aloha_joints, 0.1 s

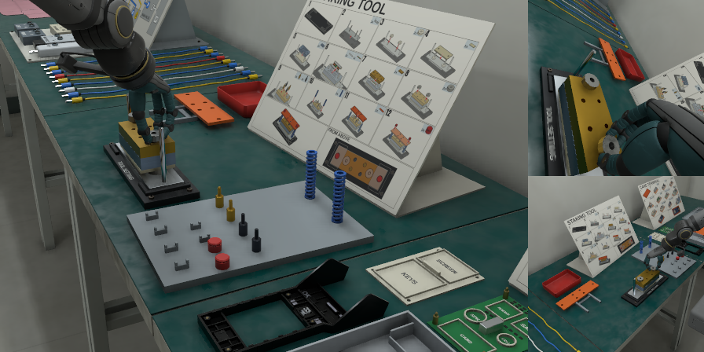R joints 78 54 71 130 -78 18 10, 435 5 87, 0 -1 -100, 81 59 0, 17, tips 12 24 104, 19 55 105, 3 54 104. Torso joints 583. Base. Camera 175 -869 434, 42 81 -42, 89 -46 1
[1.360, 0.951, 1.231, 2.272, -1.365, 0.311, 0.171, 0.22, 0.012, 0.024, 0.104, 0.019, 0.055, 0.105, 0.003, 0.054, 0.104, 0.583, 0.000, 0.000, 0.000]

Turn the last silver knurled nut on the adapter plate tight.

[1.325, 0.835, 1.212, 2.351, -1.871, 0.306, 0.938, 0.03, 0.015, 0.043, 0.097, 0.017, 0.042, 0.100, 0.003, 0.051, 0.103, 0.581, 0.000, 0.000, 0.000]
